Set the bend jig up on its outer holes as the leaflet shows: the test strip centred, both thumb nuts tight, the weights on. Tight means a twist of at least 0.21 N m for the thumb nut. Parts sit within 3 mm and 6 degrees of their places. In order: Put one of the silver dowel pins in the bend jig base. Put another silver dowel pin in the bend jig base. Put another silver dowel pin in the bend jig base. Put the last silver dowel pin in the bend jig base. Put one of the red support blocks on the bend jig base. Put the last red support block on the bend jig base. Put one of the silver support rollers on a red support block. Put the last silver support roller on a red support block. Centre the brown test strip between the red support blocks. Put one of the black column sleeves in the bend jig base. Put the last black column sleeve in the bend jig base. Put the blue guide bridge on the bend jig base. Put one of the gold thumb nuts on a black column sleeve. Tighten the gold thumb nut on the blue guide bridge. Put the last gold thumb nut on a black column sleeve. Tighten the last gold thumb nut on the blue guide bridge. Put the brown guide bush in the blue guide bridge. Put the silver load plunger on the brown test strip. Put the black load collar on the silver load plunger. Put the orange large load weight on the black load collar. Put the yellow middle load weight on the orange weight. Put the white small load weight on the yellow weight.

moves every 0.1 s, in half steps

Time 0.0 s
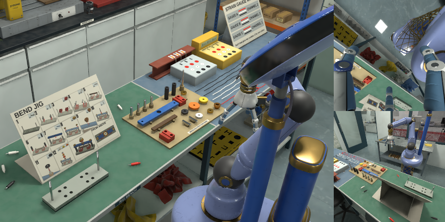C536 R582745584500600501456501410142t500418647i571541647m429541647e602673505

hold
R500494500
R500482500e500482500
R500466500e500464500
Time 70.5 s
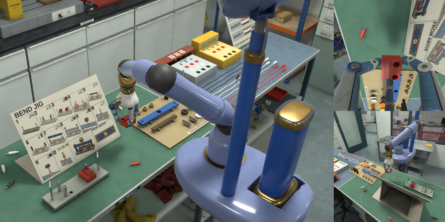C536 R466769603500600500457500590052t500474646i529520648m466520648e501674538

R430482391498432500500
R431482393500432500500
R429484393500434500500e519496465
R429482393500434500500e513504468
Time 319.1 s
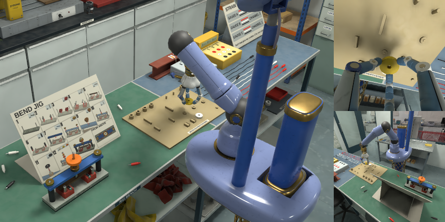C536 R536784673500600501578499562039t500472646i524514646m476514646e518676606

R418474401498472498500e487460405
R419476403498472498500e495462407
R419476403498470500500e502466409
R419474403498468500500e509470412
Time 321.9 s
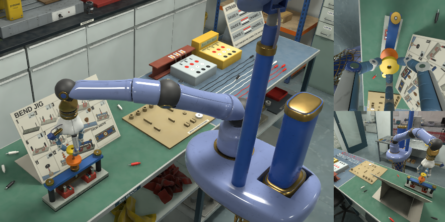C536 R424753540501600501451499587039t500472646i524514646m476514646e506689540

hold
hold
hold
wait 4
R502504500
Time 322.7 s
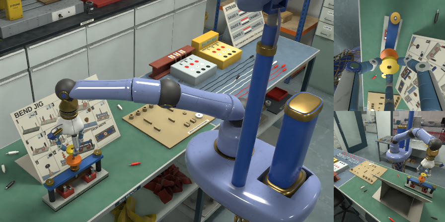C536 R424753540500600501451500587039t500472646i524514646m476514646e506689540

R502508500
R500510500
R500512500
R500522502
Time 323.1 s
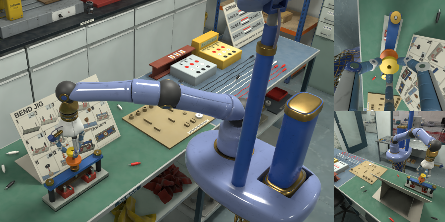C536 R424755540500600501451500587039t500472646i524514646m476514646e506690539

R502530502
R502530500
R502522500500498502500
R502512500
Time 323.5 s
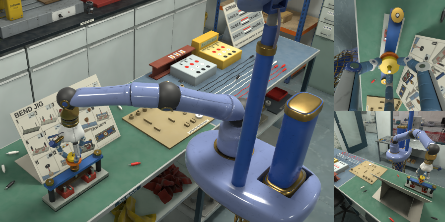C536 R425762540500600501451499587039t500472646i524514646m476514646e506691538

hold
hold
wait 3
Ri484491493m517492492
hold
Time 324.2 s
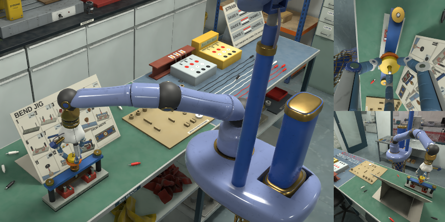C536 R425762540500600501450499587039t500472646i524514646m477514646e506690537

hold
R500500502t500506498i491496497m509496497
Rt500501500i499500500m500499500
Rt500499500i501501500m499500500
R500500500t500498500i501501500m499500500
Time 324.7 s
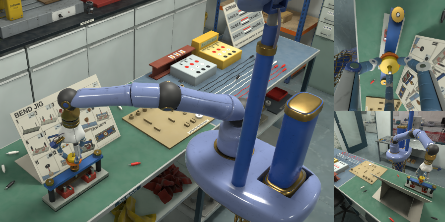C536 R425762540499600501450499587041t500472646i525514647m476514647e506690537

Rt500498500i501501500m499501500
Rt500497500i502501500m498501500
Rt500494500i505503500m494504500
Rt500495500m495503500
hold
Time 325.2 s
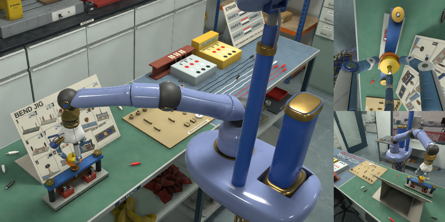C536 R425763540499600501450499587053t500465646i530517647m471517647e506690537

hold
hold
hold
R500484500
R500456500
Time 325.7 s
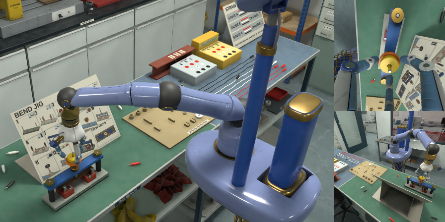C536 R425760540499600501450499587056t500464646i531518647m469518647e506690538

R516444515500502500500
R540452540
R564476566500504498500e552432492
R582504582500506498500
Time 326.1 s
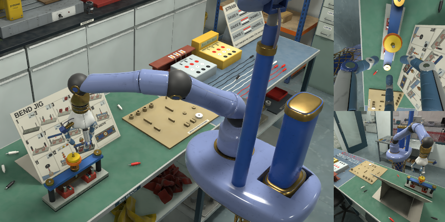C536 R434753550499600500452499588056t500464646i531518647m469518647e513679538

R590524590500506498500
R593528594502506498500
R590530592502508498500
R590530592502508498500e533462521
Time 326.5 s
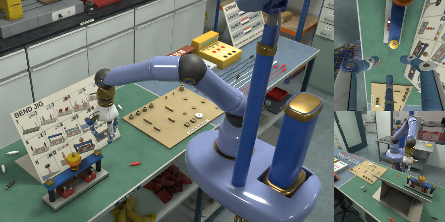C536 R451758567499600500456500590056t500464646i531518647m469518647e524666541

R590530592502508498500e528466524
R592528592502508498500e523470530
R590528592502510500500e518474535
R590530590500510500500e515478538
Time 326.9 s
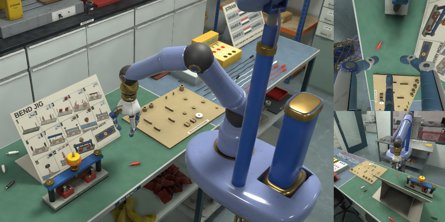C536 R473765589499600500463499593056t500464646i531518647m469518647e529659548

R590530590500510498500
R590530590502510498500
R590528590502510498500
R590528590502510498500
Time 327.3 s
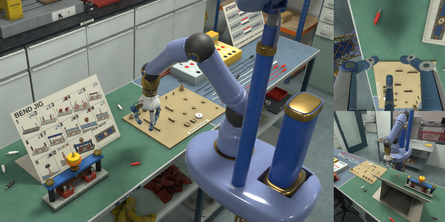C536 R492771609499600500470500595056t500464646i531518647m469518647e531655558

R590528590502510498500e490500554
R590528589502508498500e486504558
R590528589500508498500e486508567
R590530590500510500500e488512574
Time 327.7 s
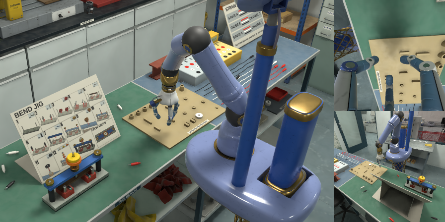C536 R509777626500600499475500597056t500464646i531518647m469518647e529656572

R588528591502510500500
R588528591502508498500
R590528590502506498500
R588528591502506500500
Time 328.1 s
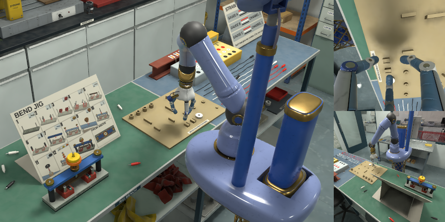C536 R531784648500600499481501598056t500464646i531518647m469518647e528660591

R587526587502506500500e505532587
R582526584502506500500
R566528567
R545532543502504500500
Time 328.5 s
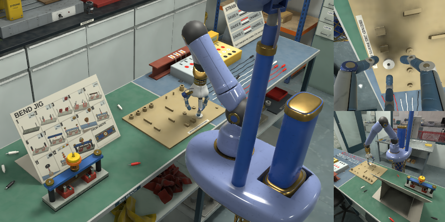C536 R545790663500600499485500599056t500464646i531518647m469518647e530667609

R523528521
hold
hold
hold
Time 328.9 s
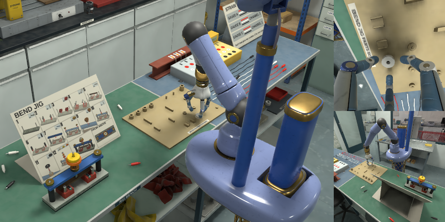C536 R548793665500600500486500599056t500464646i531518647m469518647e531670614

hold
hold
R500500500
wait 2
R502518500t500504501i496497500m505497500
R503534497500500498500
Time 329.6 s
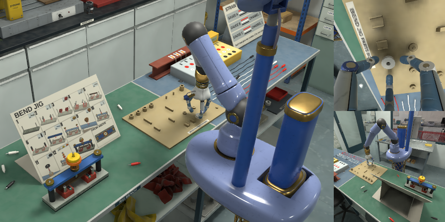C536 R548795665500600500486500599054t500465646i531518647m470518647e531670615

R503526497t500504500i496498500
R502508500t500506500i495498500m505497500
Rt500506500i495498500m505497500
Rt500505500i496498500m505497500
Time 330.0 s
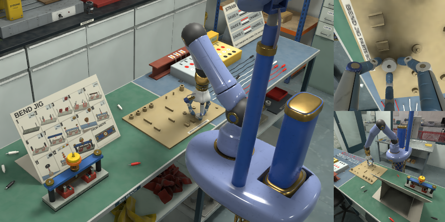C536 R549798665500600500486500599039t500473647i524514647m477514647e530672617

Rt500506500i496497500m505497500
Rt500506500i496497500m505497500
Rt500501500i496497500m502498500
Ri495498500m500499499
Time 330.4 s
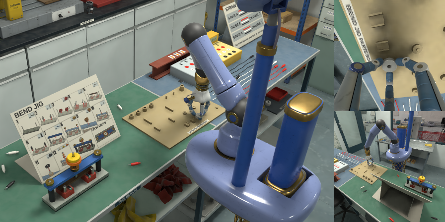C536 R549798665500600500486500599033t500475647i521512647m479512648e530672616

Rt500505498i496498498m506496497
Rt500510496i492496496m511494495
Rt500511496i491495495m512493495
hold
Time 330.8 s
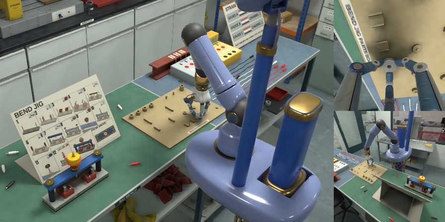C536 R549798665500600500486500599030t500477647i520512646m480512647e530672617

R500494498i491494496
R495474495
R484452485498496500500
R458448458500490500500
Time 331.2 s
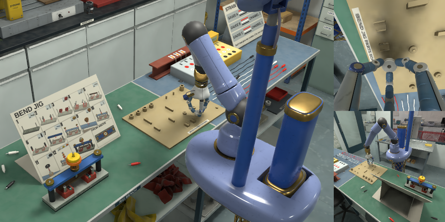C536 R546792663500600500484500599030t500477647i520512646m480512647e530669612

R432460433500484500500t500510496i490493495m513492494e486460419
R418468418500478500500t500511496i489492495m514491494e485464413
R413470413498474500500t500512495i487492494m515491493e492466412
R413470413498472500500e499470414
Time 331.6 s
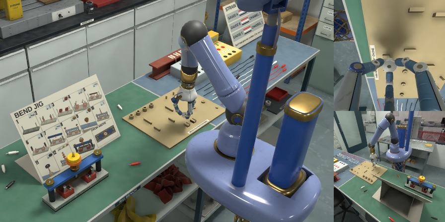C536 R531785647500600500470500595030t500477647i520511646m481512647e528660594

R413470413498470500500e504474417
R413470413498466500500e510478424
R413470413498466500500e513482429
R413470413498464500500e514484435
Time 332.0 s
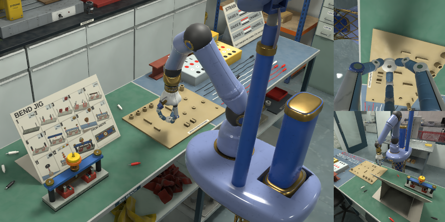C536 R510778626501600500445500583030t500477646i520512646m481512647e530655577

R413470413498462500500e514488444
R413470415498462500500e513492450
R415470415498462500500e510496455
R413470413498460502500e505500460
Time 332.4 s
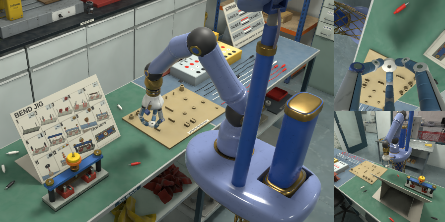C536 R491771607501600500423500564030t500477646i520512646m481512647e533653565

R413470413498460502500
R413470413498462500500
R413470415500462500500
R413470415500462500500
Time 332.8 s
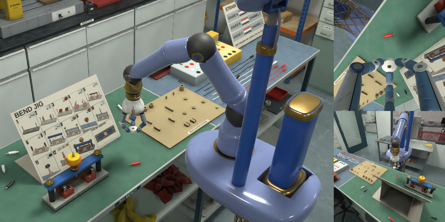C536 R472765588501600501408501539030t500477646i520512646m481512647e532655557

R413470413498462502500
R413470413498462502500e475526471
R413470413498464500500e468532468
R412470411498466500500
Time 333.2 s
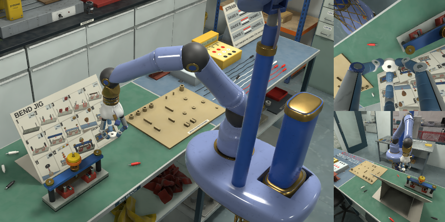C536 R454758569501600500401501513030t500477646i520512646m481512647e526660551

R413470413498468502500
R413470413498472502500
R413470413498474502500
R414472419500476502500
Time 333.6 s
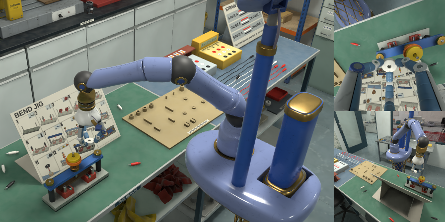C536 R435752550501600500400501492030t500477646i520512646m481512647e516671547

R422478425500480502500i487491494m514490493
R445496445498488500500
R468514468498492500500
R485514489
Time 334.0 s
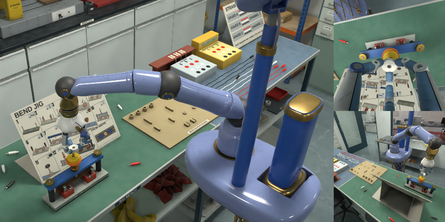C536 R425752540501600500401501483030t500477647i520511646m481511647e506685546

R495504497498500502500
hold
hold
hold
hold
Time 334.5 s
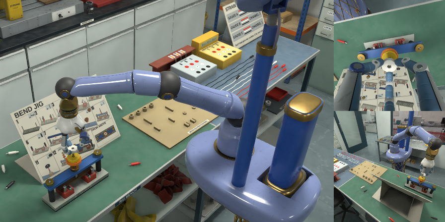C536 R425752540500600500401500483030t500477647i520511646m481511647e506685546

hold
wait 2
R500502500505500503500
R500504498510500506500
R500506498
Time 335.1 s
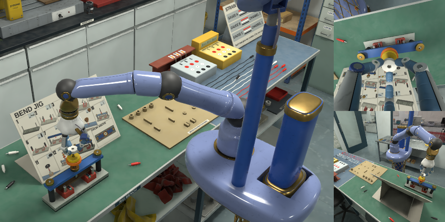C536 R424752540498600503401499483030t500477647i520511646m480511647e507684544

R500508500
R500512502
R502512500
R502514500e500506490
